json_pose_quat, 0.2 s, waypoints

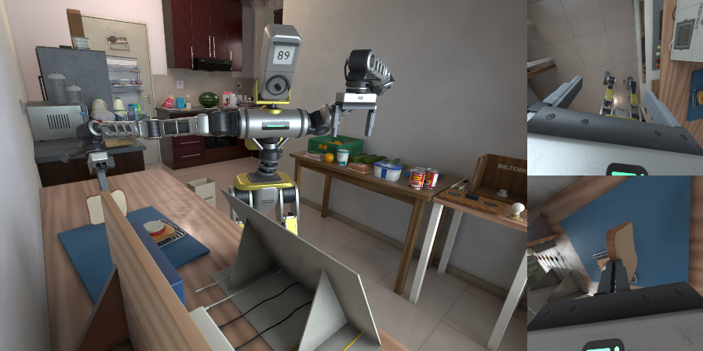R 269 -616 158, 43 19 -88, -80 -37 -47, 4. L 425 151 368, 0 0 -100, 0 -100 0, 110. Base. Camera 1183 -336 517, -91 25 -33, 25 97 3
{"right": {"position": [0.269, -0.616, 0.158], "rotation": [0.204, -0.815, 0.525, -0.135], "gripper": 0.004}, "left": {"position": [0.425, 0.151, 0.368], "rotation": [0.000, -1.000, -0.001, 0.000], "gripper": 0.110}, "base": [0.000, 0.000, 0.000]}

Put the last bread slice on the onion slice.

{"right": {"position": [0.292, -0.570, 0.159], "rotation": [0.214, -0.832, 0.497, -0.126], "gripper": 0.007}}
